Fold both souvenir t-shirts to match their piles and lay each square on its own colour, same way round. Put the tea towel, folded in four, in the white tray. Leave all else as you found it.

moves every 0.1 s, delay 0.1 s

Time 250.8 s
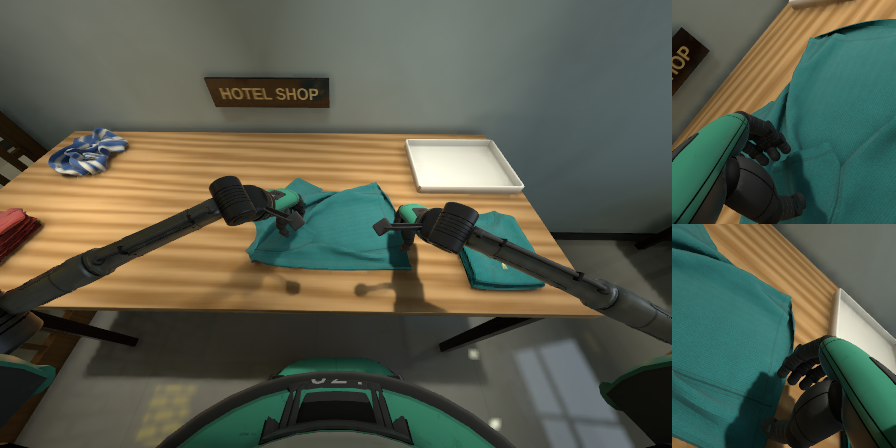C553 R540617329500600503501497600045t515517625i521577625m504577625r487578622l473580609e611570254 L472615337501600503461503408046t515484625i521422626m504422625r487422622l472420610e391568264 E500548

R495513499 L500515500
R495512499 L500514500501500499500
R496510499 L500511500
R498507499 L500508501
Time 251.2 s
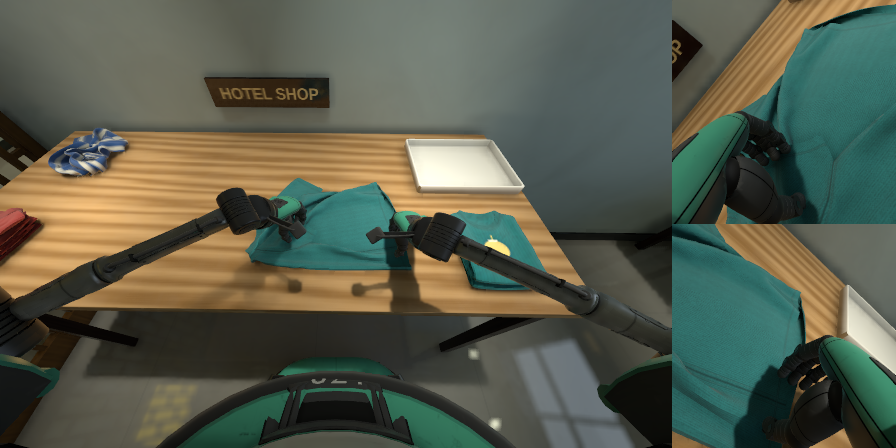C553 R538622329500600503501497600045t515517625i521577625m504577625r487578622l473580609e609573254 L472621337501600504461504408046t515484625i521422626m504422625r487422622l472420610e392570263 E500548

hold
R500501500 L500501500
hold
hold
hold
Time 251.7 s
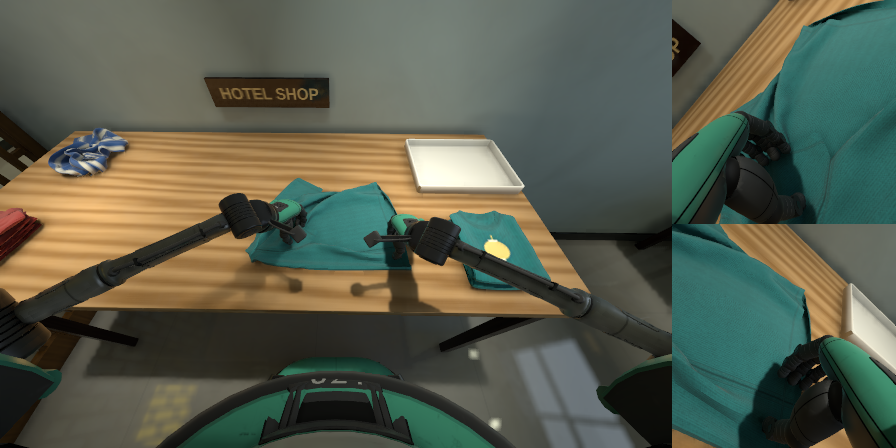C553 R538624328500600503501497600045t515517625i521577625m504577625r487578622l473580609e609573254 L472623337502600504461504408046t515484625i521422626m504422625r487422622l472420610e392571263 E500548

R500501500 L500501500
R500502500 L500503500
R500503500 L500503500
R500503500 L500503500
R500503500 L500503500
